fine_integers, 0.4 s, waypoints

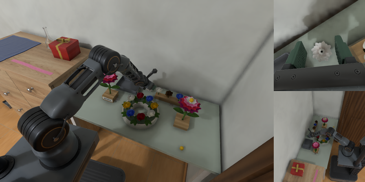R 668 -263 48, 62 -36 -70, -50 -86 0, 62. Camera -111 -340 720, 71 16 -69, 26 -96 5
66755,-26347,4843,26347,-7132,11012,6240

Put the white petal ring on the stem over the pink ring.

66707,-26318,2829,26337,-7143,11030,6240
